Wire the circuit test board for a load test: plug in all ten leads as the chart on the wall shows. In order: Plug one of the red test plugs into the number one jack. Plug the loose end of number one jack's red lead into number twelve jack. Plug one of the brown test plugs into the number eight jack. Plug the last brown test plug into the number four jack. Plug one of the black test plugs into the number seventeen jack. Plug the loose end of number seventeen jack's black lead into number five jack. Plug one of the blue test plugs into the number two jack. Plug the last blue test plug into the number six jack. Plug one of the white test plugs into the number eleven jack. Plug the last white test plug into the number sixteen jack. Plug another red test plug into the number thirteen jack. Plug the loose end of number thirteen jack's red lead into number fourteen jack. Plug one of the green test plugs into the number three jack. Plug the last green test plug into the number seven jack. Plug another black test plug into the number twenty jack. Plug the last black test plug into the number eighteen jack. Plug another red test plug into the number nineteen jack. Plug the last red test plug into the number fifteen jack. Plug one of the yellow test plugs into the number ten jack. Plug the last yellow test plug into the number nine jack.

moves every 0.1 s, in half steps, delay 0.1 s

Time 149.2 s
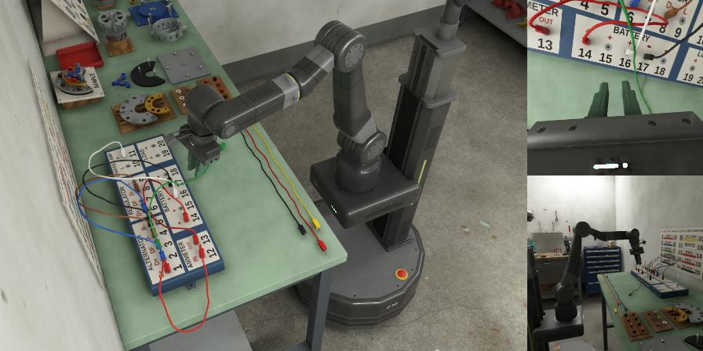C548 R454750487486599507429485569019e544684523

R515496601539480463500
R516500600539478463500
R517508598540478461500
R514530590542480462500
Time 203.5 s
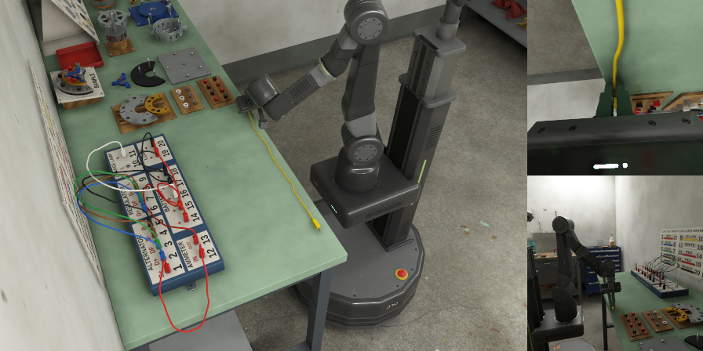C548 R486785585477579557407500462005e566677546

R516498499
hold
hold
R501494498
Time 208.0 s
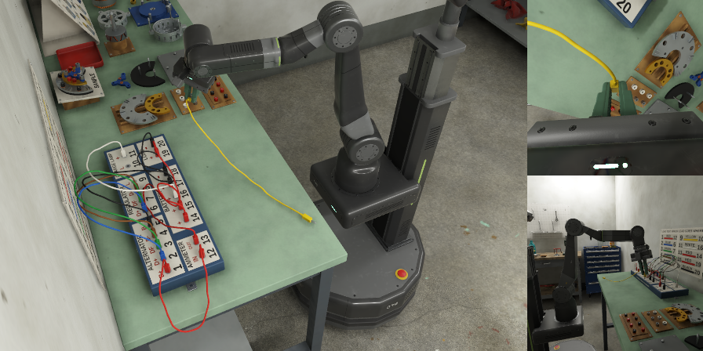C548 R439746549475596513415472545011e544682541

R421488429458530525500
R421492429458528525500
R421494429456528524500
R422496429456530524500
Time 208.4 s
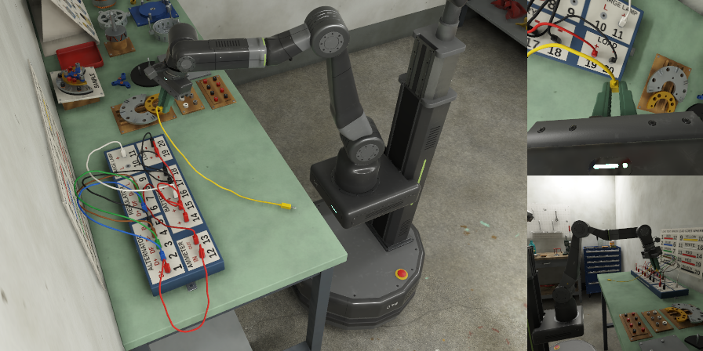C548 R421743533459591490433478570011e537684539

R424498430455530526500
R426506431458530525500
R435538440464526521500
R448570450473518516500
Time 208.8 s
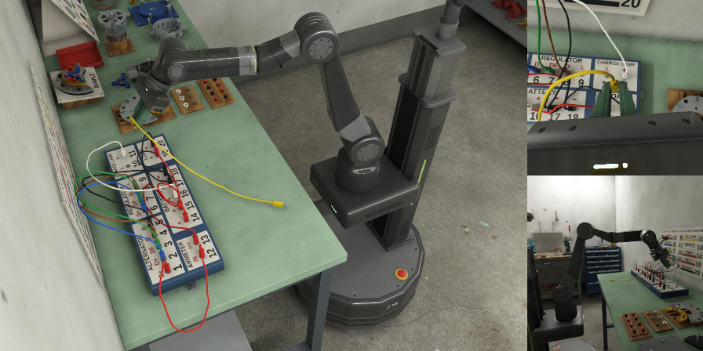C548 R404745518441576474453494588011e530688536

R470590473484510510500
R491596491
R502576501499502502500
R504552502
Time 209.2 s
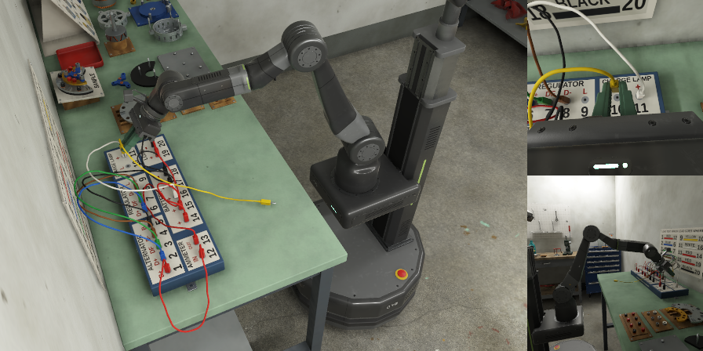C548 R398764512434569470459500591011e524691534

R504528502
R502516501
R502508501
R502508501
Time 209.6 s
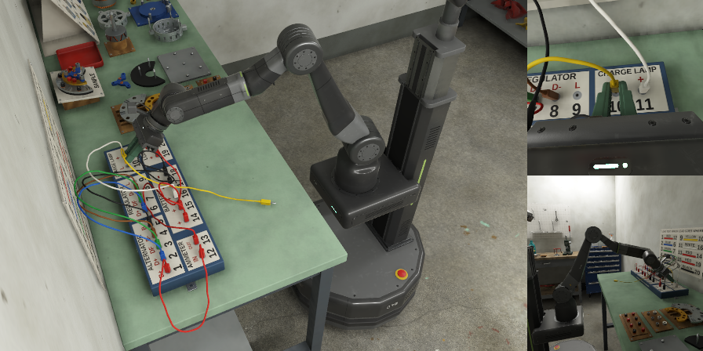C548 R398769513434569471460500591011e522692534

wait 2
R500502500
hold
R500504500
R500510500
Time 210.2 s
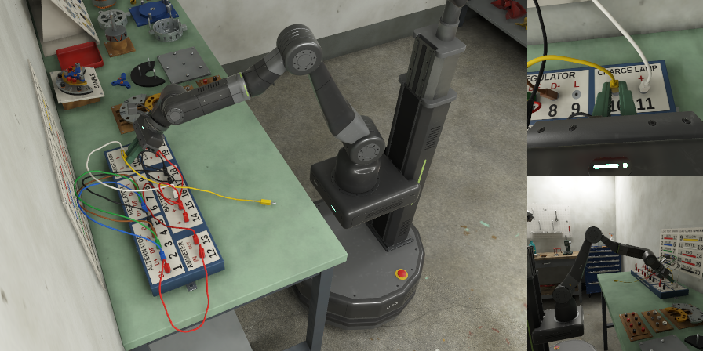C548 R398770513434569471459500591011e522692534

R498516499501500498500
R496520498
R496520498
R496526498501500498500
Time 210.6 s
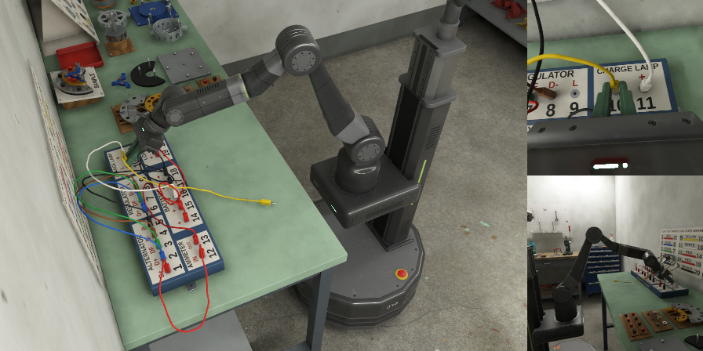C548 R398772513434570471459500591011e521693534

R495530498
R495526498
hold
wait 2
R498512499500500500500
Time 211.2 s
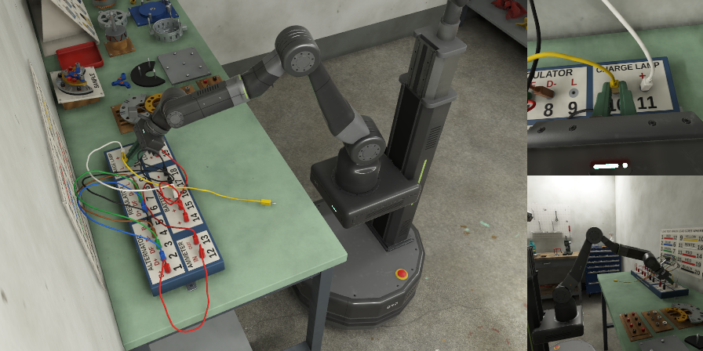C548 R398773513434570471459500591011e520693533

R500502500500500500510
R500500500500500500508
hold
R502498501
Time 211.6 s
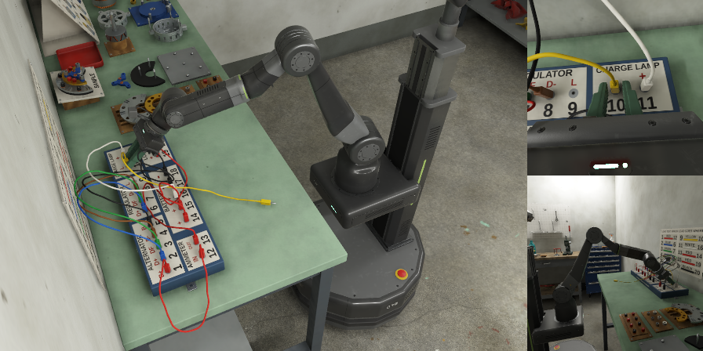C548 R398773512434569471459500591020e521693533

R507492503
R524470511
R543446517
R563428520500502496500
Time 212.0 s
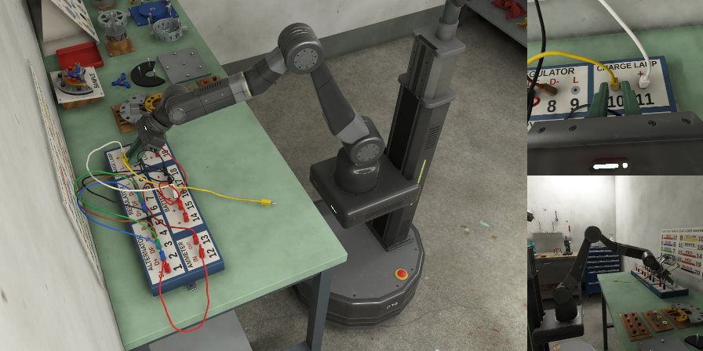C548 R402767515434569471459500591019e527689535

R578424516501504489500
R589434503503510475500
R597450489504514458500
R598468474505518450500
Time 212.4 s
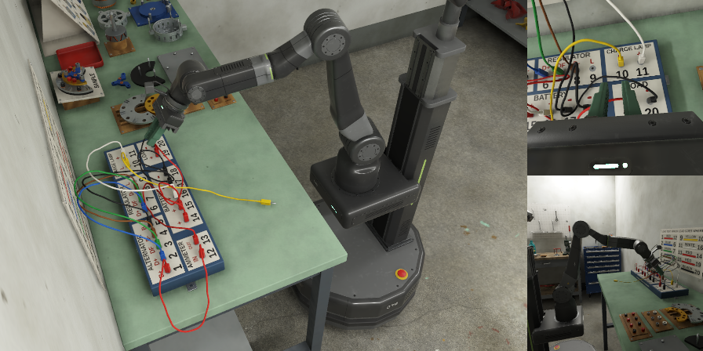C548 R421753516446581476466506594019e542683537

R595482464506520448500
R593492459504520447500
R592496456504518447500
R592496456504518447500
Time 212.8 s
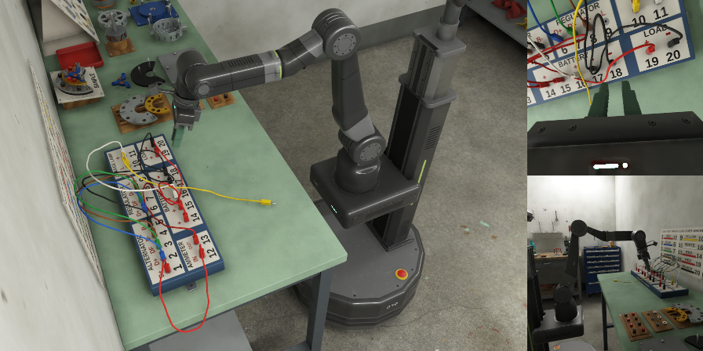C548 R442751507478596485484512598019e545682534

R591496454504518447500
R591496454505518445500
R591498456505518445500
R591502456504520447500
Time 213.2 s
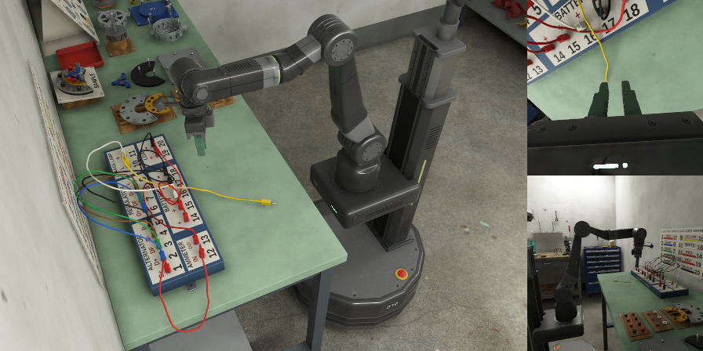C548 R461750498515598489503511599019e541684530

R588510457503520446500
R579534461503518446500
R566558466504516449500
R548582478502514461500
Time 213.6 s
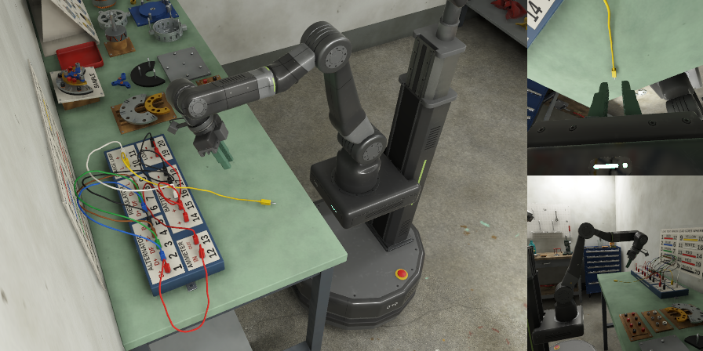C548 R478757489549586487519503598019e536687525

R527592488503508475500
R516580494501504487500
R510560498
R506530501
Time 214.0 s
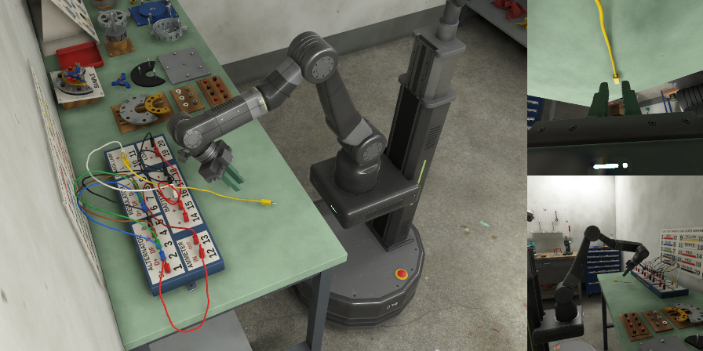C548 R482774487559580486524500597019e530690522

R502510501
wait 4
R502498501
R504498502
hold
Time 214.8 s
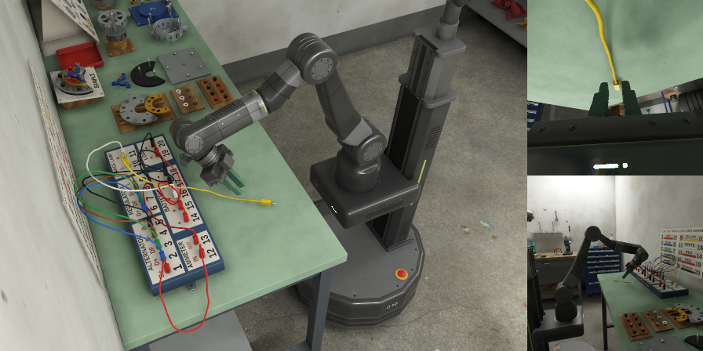C548 R482776487558580486524500597019e529690522

R502498501
hold
hold
R531502494498504495503
R559508487497508492500
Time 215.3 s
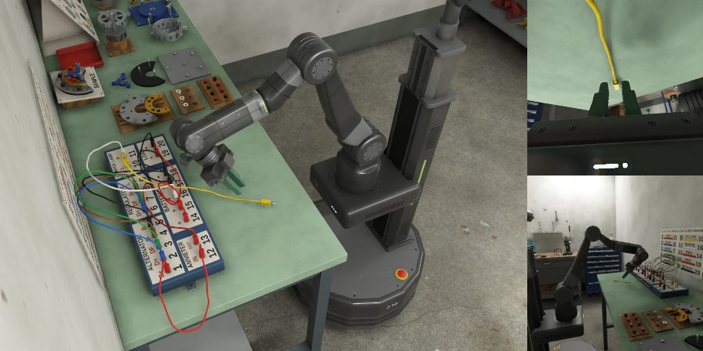C548 R483776487559580485524500597019e531690522

R574516483496510489500
R571524484495510487500
R547530488498506490500
R522532495
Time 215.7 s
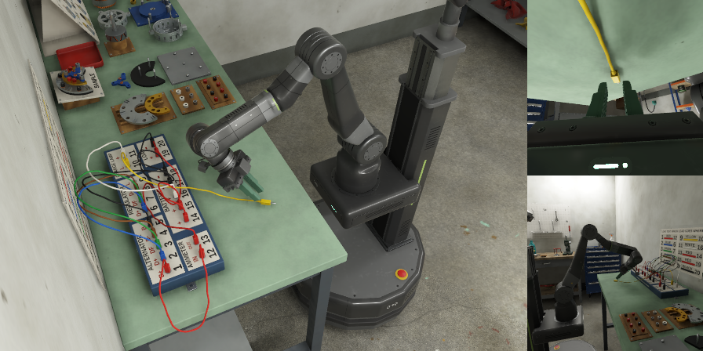C548 R498780484564574479531500595022e535688523

R507524499
R502512501
hold
hold
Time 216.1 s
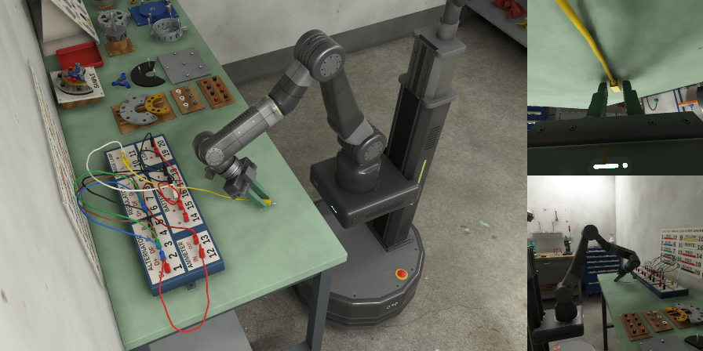C548 R499785483565573479531500595022e534688522

R502498501500502500478
hold
hold
hold
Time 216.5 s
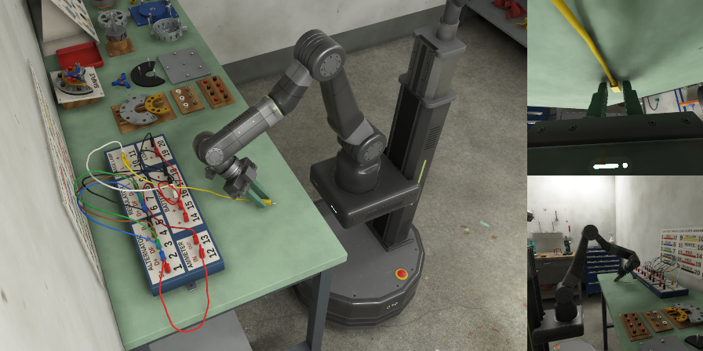C548 R499785483565573478532500595011e534688522

hold
hold
hold
R497466501
R488430501499498502500
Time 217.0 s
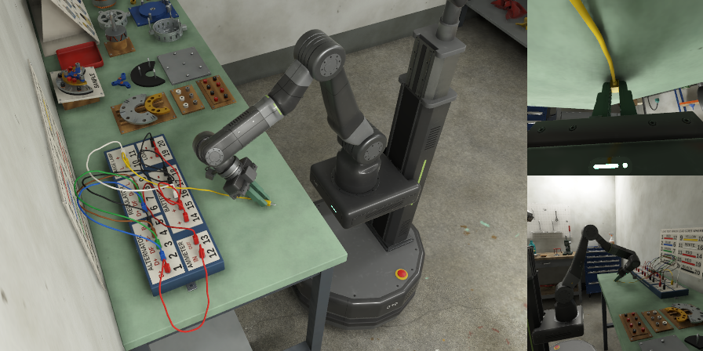C548 R499784483565573479532500595011e535688523

R468410503498496510500
R444406503498494519500
R428408503499488530500
R420412501499484541500
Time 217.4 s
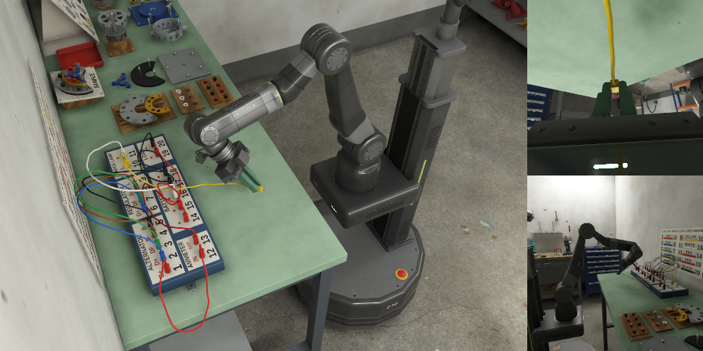C548 R490764484557580480528504596011e539685526

R414414500497482549500
R411416501497482554500
R411422501497482554500
R407426501497482554500
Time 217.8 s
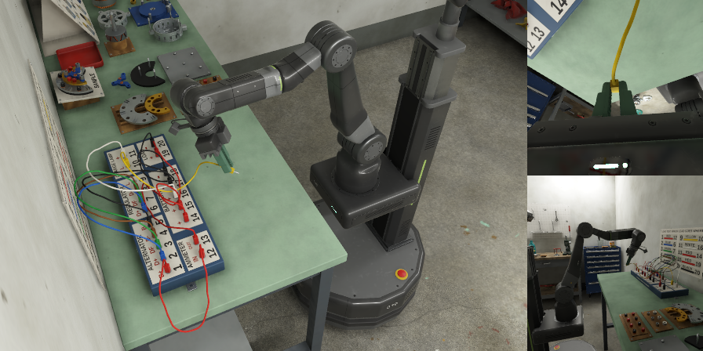C548 R470746484527595485511513599011e542684526

R404432502497482554500
R404434502497482554500
R406436503497480554500
R406438503497480554500
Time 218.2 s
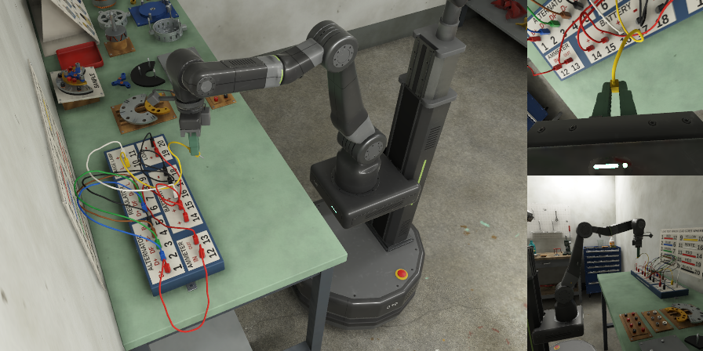C548 R449730484490598484492515598011e541685526

R405440505496482553500
R405442505496482553500
R407442506497482556500
R407444506497482554500
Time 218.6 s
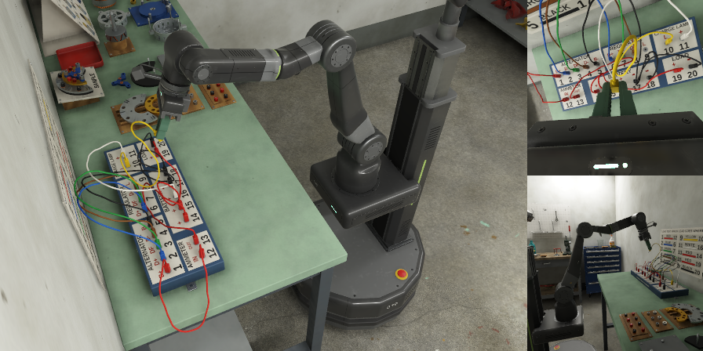C548 R428717485456587478472510596011e540685527

R404448507498484548500
R405460511498488539500
R418506522498492523500
R439554532498496510500
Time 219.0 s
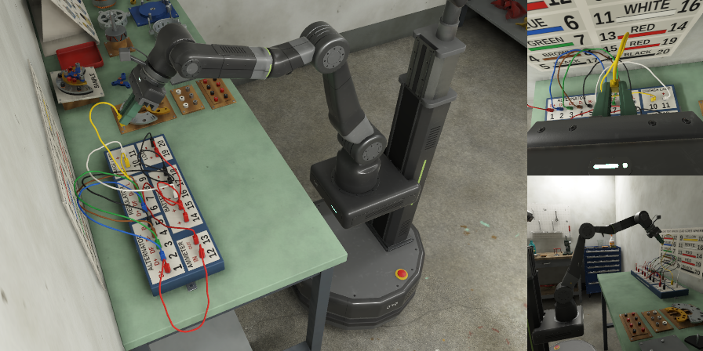C548 R408708487434569471460500592011e533687527

R473590534
R503606532
R515614529
R513618524
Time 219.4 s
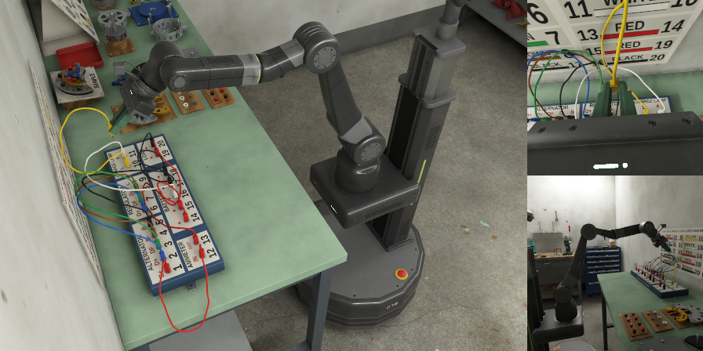C548 R403728494432567469459500591011e534687530

R510618516
R509616509
R508606506
R505594502
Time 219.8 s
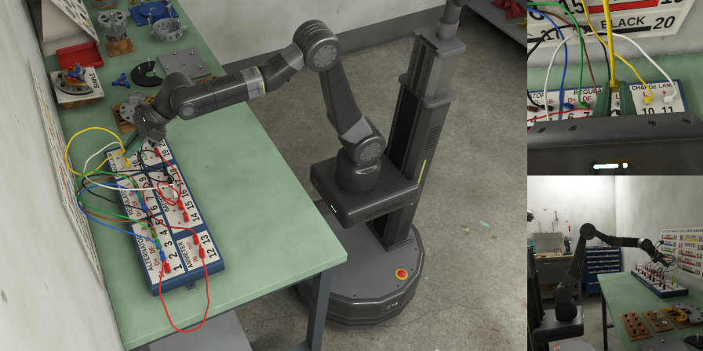C548 R405754497432567470459500591011e531688530

R504568502
R504546500
R504524500
R502512501
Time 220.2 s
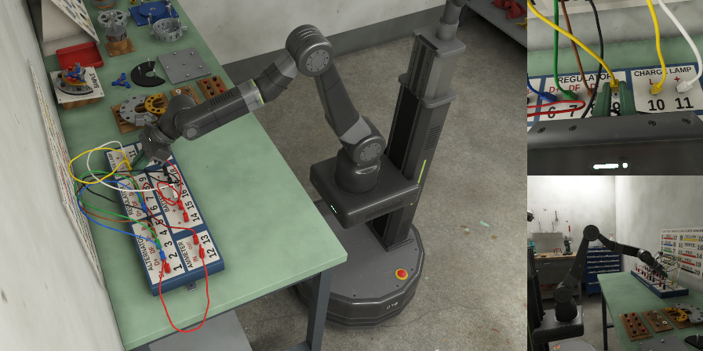C548 R405768497433567470459500591011e528690529

R500508500
R500508500
hold
hold
